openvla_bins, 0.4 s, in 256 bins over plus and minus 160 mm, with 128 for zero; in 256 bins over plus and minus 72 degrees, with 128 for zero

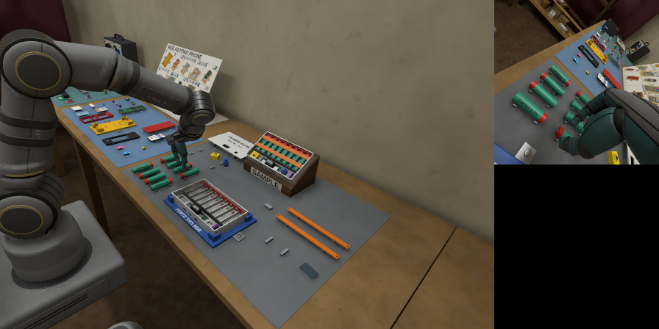R -190 -6 830, -2 87 49, -62 -40 68, 11, tips 12 23 105, 13 56 105, 6 36 62. Base. Camera 508, 6 -85 -52

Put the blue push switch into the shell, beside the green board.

185 103 173 129 138 136 35 128 128 128 128 128 128 128 128 128 128 128 128
